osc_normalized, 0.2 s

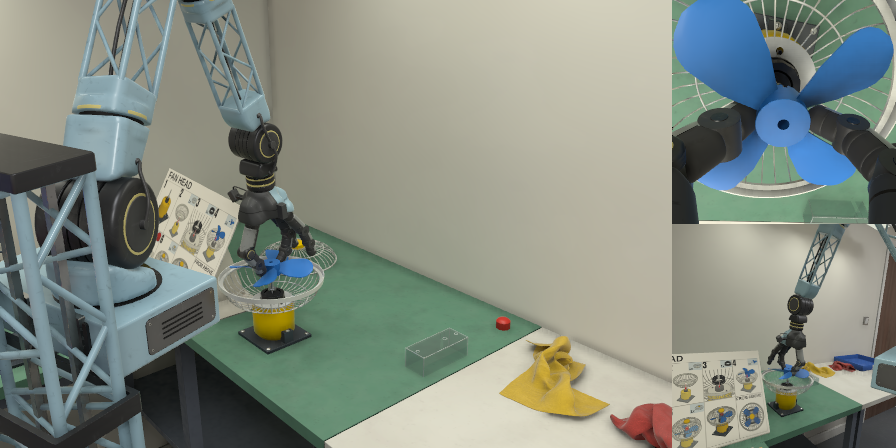R 542 81 184, 11 1 -99, 98 -15 11, 33, tips 0 -31 176, 30 98 175, 0 26 178, -30 94 176. Base. Camera -569 -858 807, 77 53 -35, 56 -83 -2

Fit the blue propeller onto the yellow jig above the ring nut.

[0.001, 0.001, -0.034, 0.000, 0.000, 0.000, 0.75, 0.000, 0.000, 0.000, 0.000, 0.000, 0.000, 0.000, 0.000, 0.000, 0.000, 0.000, 0.000, 0.000, 0.000, 0.000]
